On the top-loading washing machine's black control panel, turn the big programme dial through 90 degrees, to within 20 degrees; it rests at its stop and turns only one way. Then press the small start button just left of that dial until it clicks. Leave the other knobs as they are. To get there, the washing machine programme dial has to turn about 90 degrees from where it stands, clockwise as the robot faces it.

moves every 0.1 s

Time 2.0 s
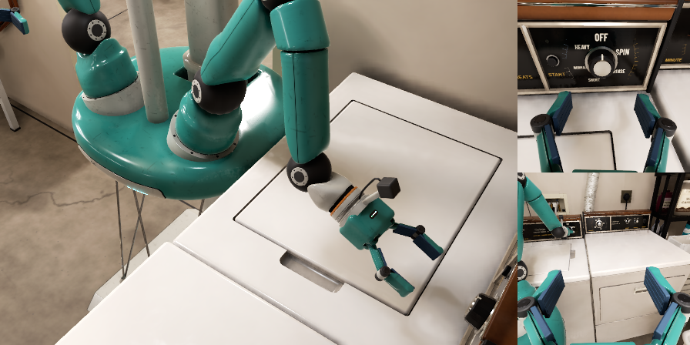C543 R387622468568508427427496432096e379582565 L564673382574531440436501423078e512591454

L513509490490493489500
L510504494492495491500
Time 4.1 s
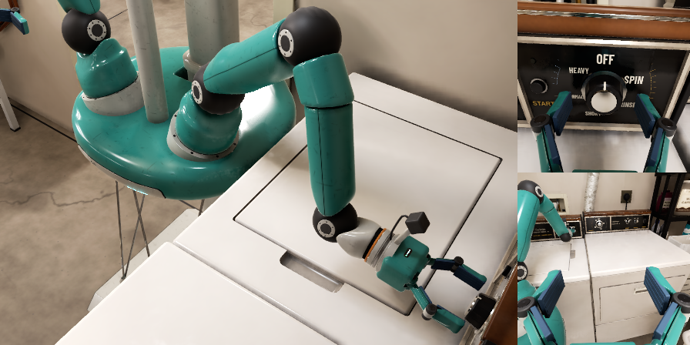C543 R387622468568508427427496432096e379582565 L578676370581515443442500418078e520605439

L510500494500500500460
L505500497500500500460
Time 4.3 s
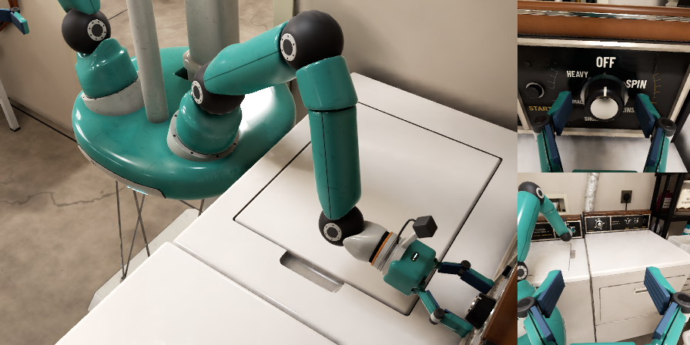C543 R387622468568508427427496432096e379582565 L581676369581515443443500418075e521606438

L502499499
L500499500500500500460
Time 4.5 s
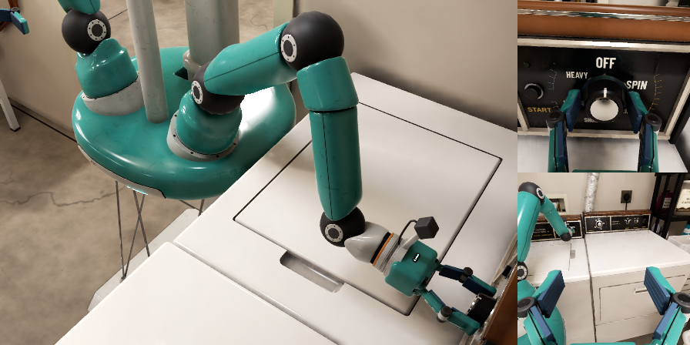C543 R387622468568508427427496432096e379582565 L581676368581515443442500418052e521607438

L500499500500500500460
L501499501500500500490
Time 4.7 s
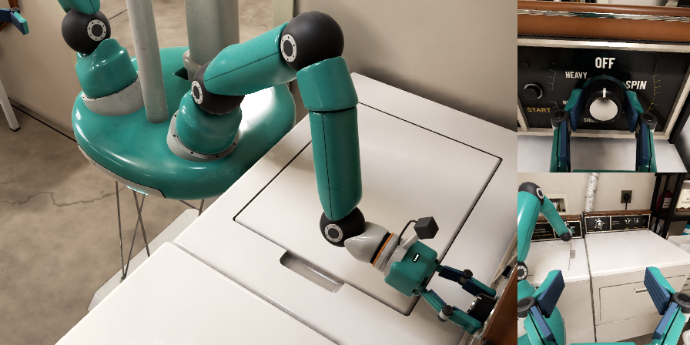C543 R387622468568508427427496432096e379582565 L581676368581515443442500418051e521607438

L501499501500500500490
L501499501500500500490
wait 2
L500499501506501496500
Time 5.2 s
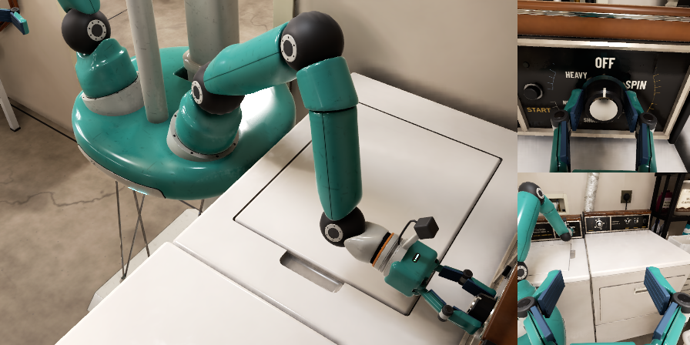C543 R387622468568508427427496432096e379582565 L581676368581515443442500418051e521607438

L500499500513502490500
L500499500522504484500
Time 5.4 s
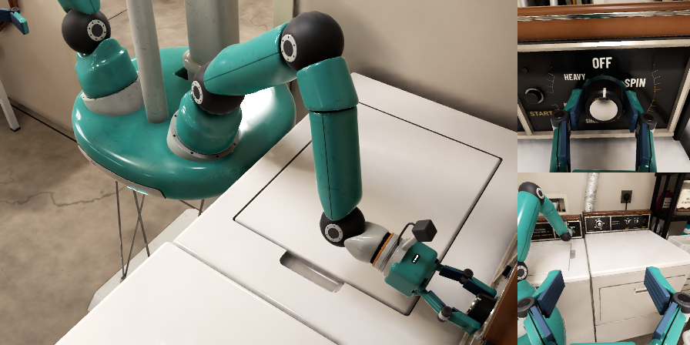C543 R387622468568508427427496432096e379582565 L581676368581514443441511420051e521607438

L500499501530505479500
L500499501534506476500
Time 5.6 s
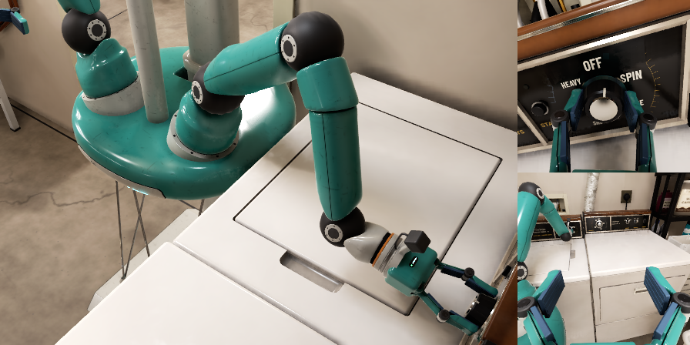C543 R387622468568508427427496432096e379582565 L581676368581515443442537428051e521607438

L501499501536506474500
L501499501538507473500
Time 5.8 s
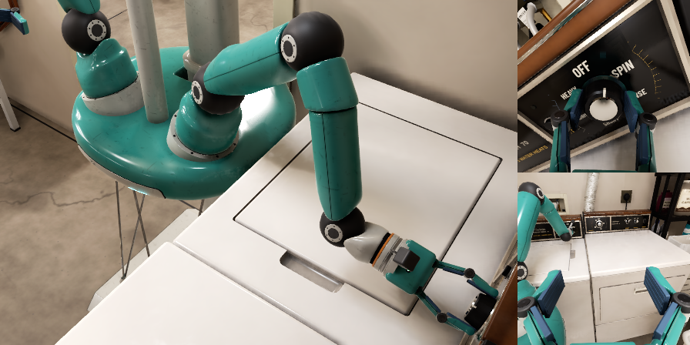C543 R387622468568508427427496432096e379582565 L581676368581515443449565444051e521607438

L501499501537506473500
L501499501535506475500
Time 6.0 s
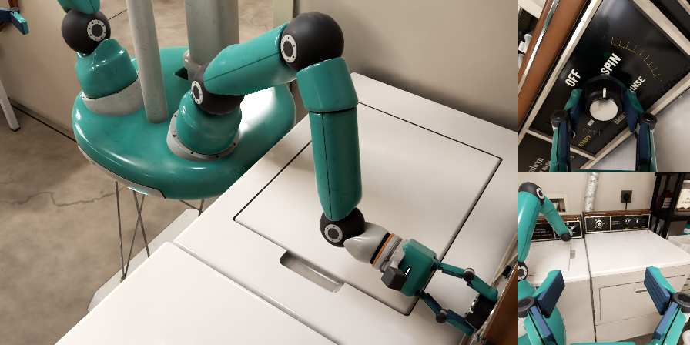C543 R387622468568508427427496432096e379582565 L581676368581515443462587468051e521607438

L501498501531505478500
L501498501524504483500
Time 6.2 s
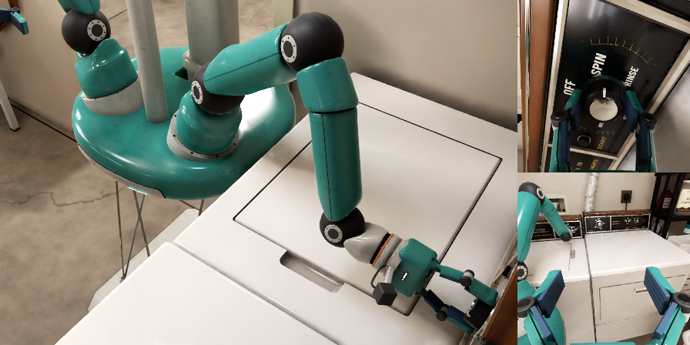C543 R387622468568508427427496432096e379582565 L581676368581515443473595486051e521607438

L501498501517503488500
L501498501510502493500
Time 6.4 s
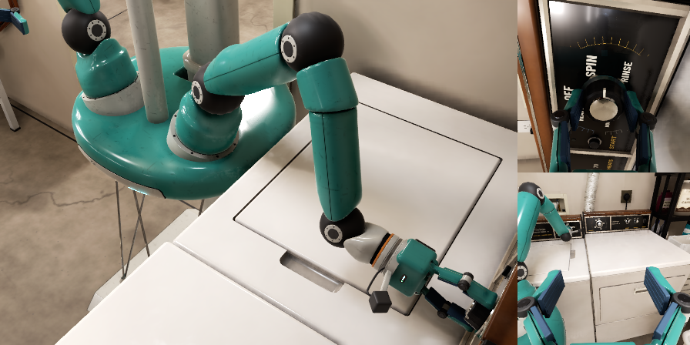C543 R387622468568508427427496432096e379582565 L581676368581515443485599505051e521607438

hold
hold
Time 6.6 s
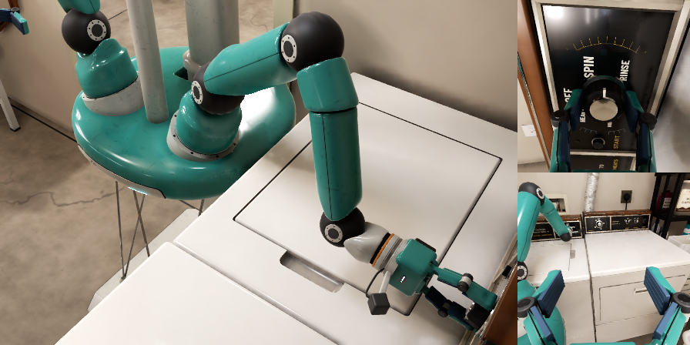C543 R387622468568508427427496432096e379582565 L581676368580515442488599508051e521607438

L501498501500499500517
hold
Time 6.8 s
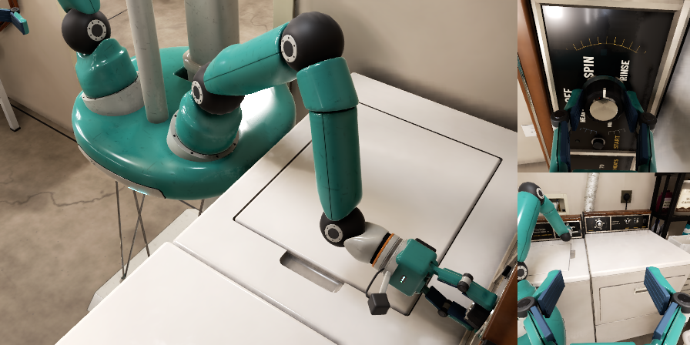C543 R387622468568508427427496432096e379582565 L581676368581515443488599508051e521607438

hold
hold
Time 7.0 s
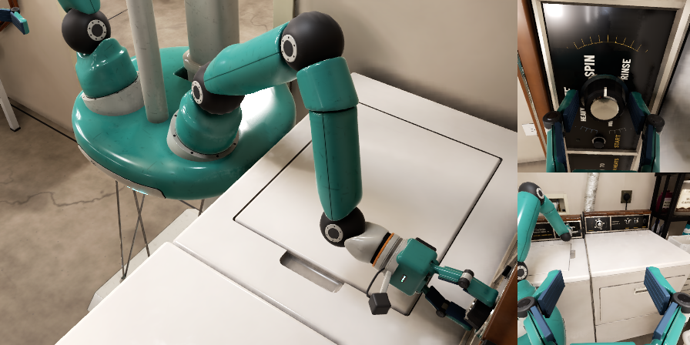C543 R387622468568508427427496432096e379582565 L581676368581515443488599508068e521607438

hold
hold
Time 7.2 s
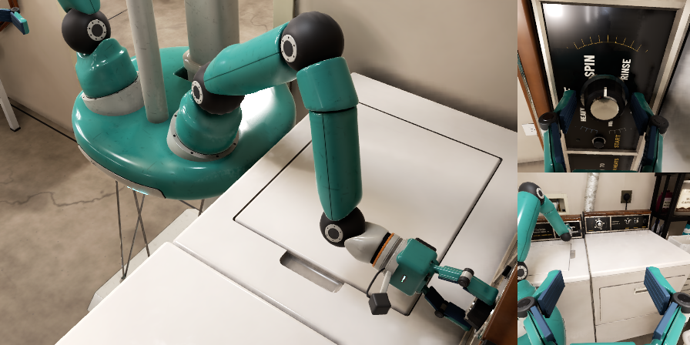C543 R387622468568508427427496432096e379582565 L581676368581515443488599508068e521607438

L499499501
L495498505
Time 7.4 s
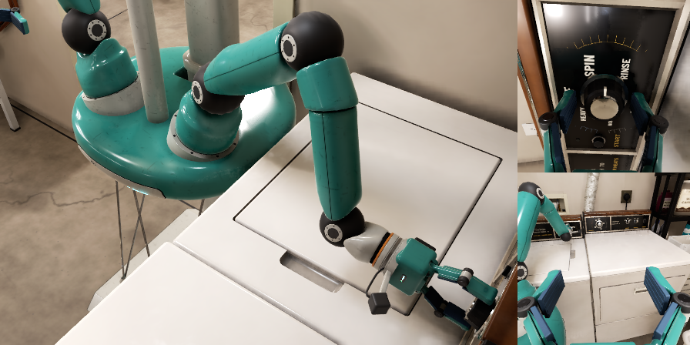C543 R387622468568508427427496432096e379582565 L581676369581515443488599508068e521607438

L489496509
L487495517
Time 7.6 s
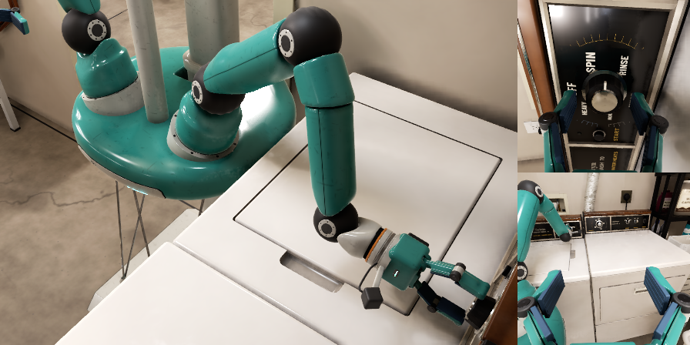C543 R387622468568508427427496432096e379582565 L578675371581515443488599508068e520605439

L489495525500500500460
L499496528500500500460
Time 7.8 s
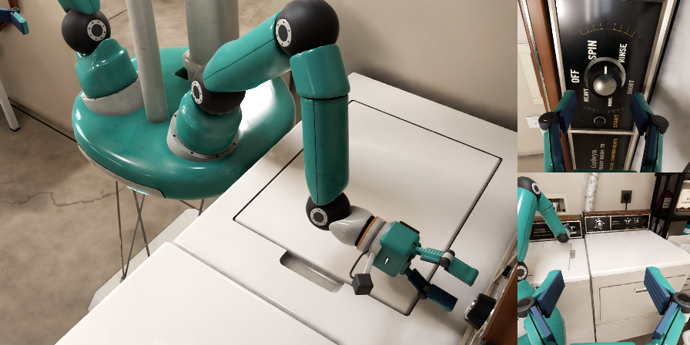C543 R387622468568508427427496432096e379582565 L576674377581515443488599508068e519603442

L511496528500500500460
L518497527500500500460
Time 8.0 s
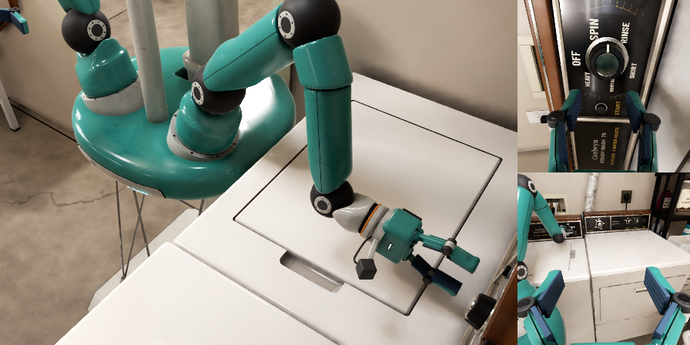C543 R387622468568508427427496432096e379582565 L579674383581515443488599508051e520601445

L521498524500500500460
L525499517500500500460
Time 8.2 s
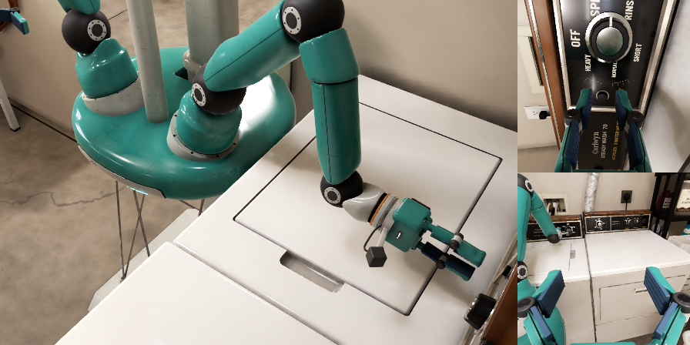C543 R387622468568508427427496432096e379582565 L584674388581515443488599508023e521600448

L526500509500500500470
L520501501
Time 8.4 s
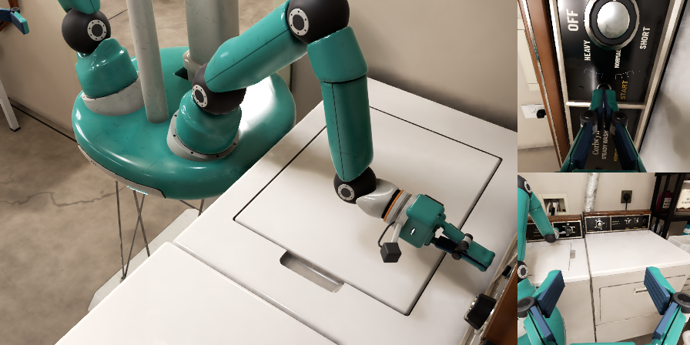C543 R387622468568508427427496432096e379582565 L590674390581515443488599508000e523601449

L513501497
L506500497
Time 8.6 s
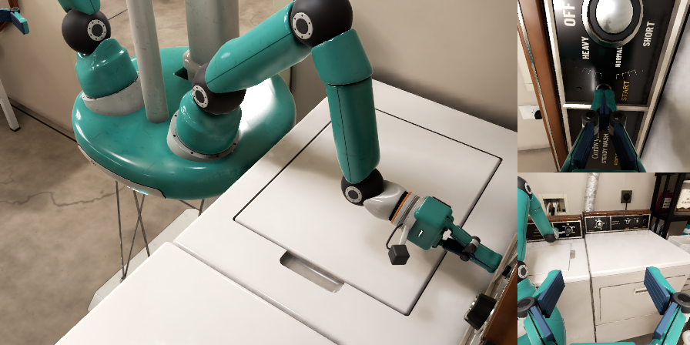C543 R387622468568508427427496432096e379582565 L592674389581515443488599508000e525602448

hold
hold
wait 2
